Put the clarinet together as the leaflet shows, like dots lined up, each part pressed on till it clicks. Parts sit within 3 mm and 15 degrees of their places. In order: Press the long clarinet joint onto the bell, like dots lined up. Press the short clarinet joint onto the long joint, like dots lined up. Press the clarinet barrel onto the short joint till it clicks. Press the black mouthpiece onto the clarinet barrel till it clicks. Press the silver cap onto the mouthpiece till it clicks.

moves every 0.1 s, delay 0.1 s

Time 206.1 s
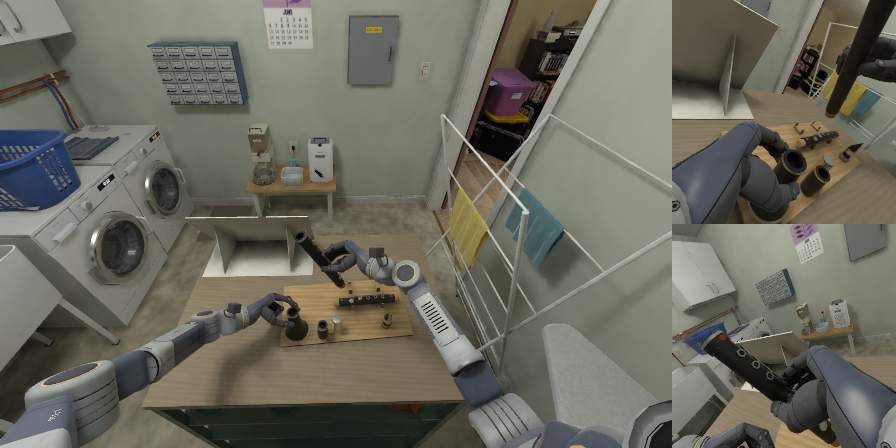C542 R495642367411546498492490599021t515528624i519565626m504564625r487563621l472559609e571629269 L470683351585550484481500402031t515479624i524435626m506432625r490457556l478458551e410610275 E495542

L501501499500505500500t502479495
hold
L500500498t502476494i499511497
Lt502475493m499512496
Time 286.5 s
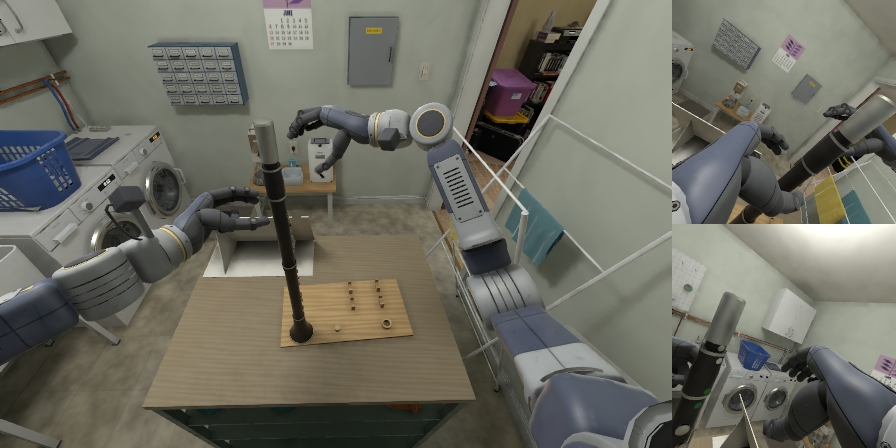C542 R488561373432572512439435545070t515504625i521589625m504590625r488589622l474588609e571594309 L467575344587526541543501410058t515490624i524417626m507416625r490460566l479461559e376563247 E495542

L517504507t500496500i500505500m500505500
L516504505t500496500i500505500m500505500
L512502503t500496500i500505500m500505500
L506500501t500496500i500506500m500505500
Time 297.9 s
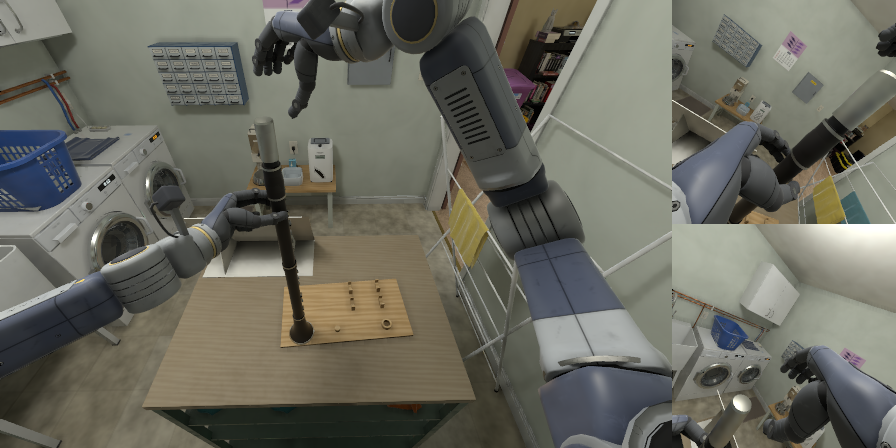C542 R481530361450582529441444558070t515504624i522589626m503589626r488586622l472588610e571562317 L474578348587526543544499410037t516480624i525428626m507427625r490458557l478458552e379571257 E495542

R509543516499489507500 L468491482500501500500l501502504
R509543515499490507500e502541489 L460490477r500501505l501501504
R508540513499491506500 L455492475r500500502l501501503
R508536512500493505500 L456494475r500500502l500500502
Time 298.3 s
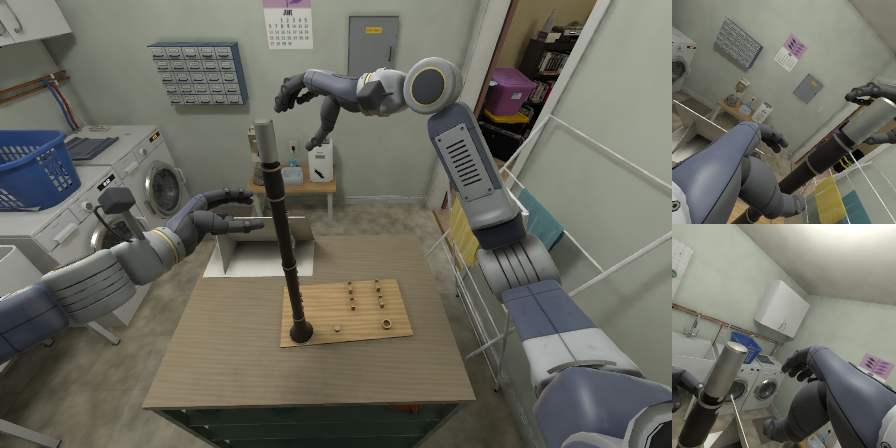C542 R485548369437576518439438550070t515504624i521589625m504589625r487590622l473588610e574583312 L461575342587526541543499410070t515496624i524410626m507411625r490460564l479461558e375560240 E495542

R506527509500495504500 L458497476
R504518506499496502500 L462499479
R502508502 L471499484e510482474
L481499489
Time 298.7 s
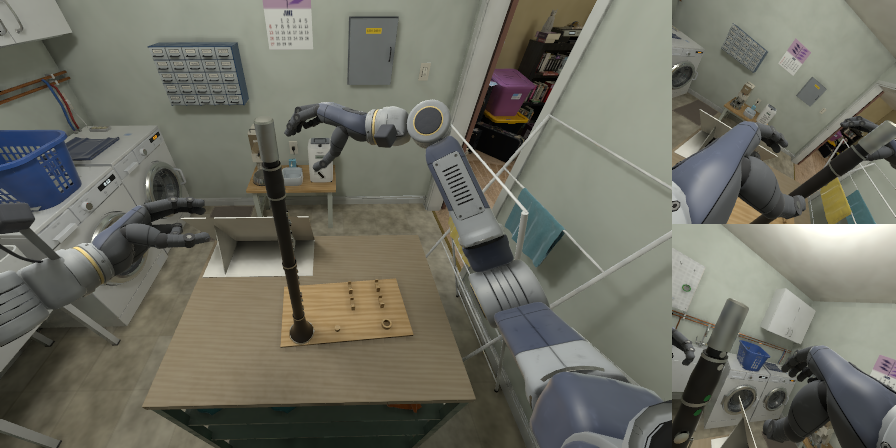C542 R487560373431572512439435545070t515504624i521589625m504589625r487590622l473588610e572592310 L442574332587526542543499410071t515496624i524410626m507411625r490460566l478461559e378544218 E495542

L492500493
L499500497
hold
hold
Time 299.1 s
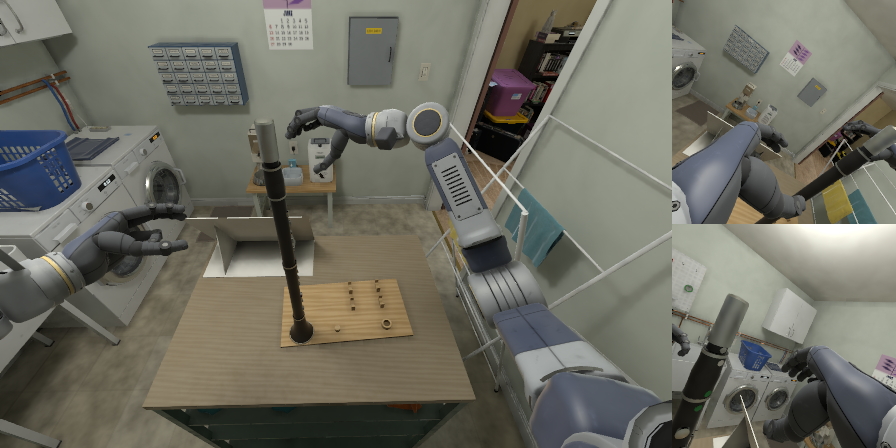C542 R487561374432572511439435545070t515504624i521589625m504589625r487590622l473588610e572592310 L437574329587526541543499410071t515496624i524410626m507411625r490460566l478461559e380542213 E495542

hold
hold
hold
hold
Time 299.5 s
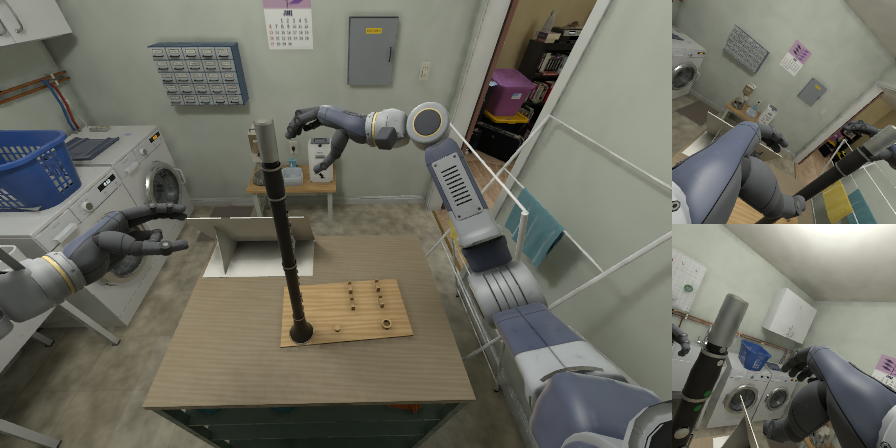C542 R487561373432572511439435545070t515504624i521589625m504589625r487590622l473588610e572592309 L437574329587526541543499410071t515496624i524410626m507411625r490460566l478461559e380542213 E495542

hold
hold
hold
hold
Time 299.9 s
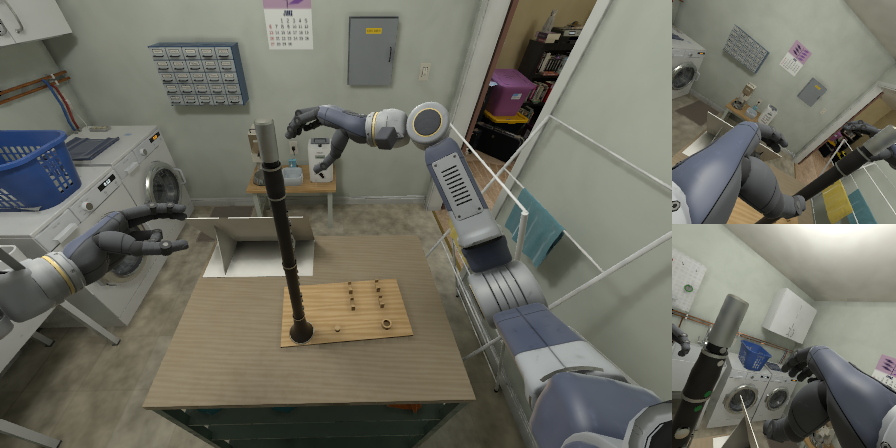C542 R487561373432572511439435545070t515504624i521589625m504589625r487590622l473588610e572592309 L437574329587526541543499410071t515496624i524410626m507411625r490460566l478461559e380542213 E495542

done
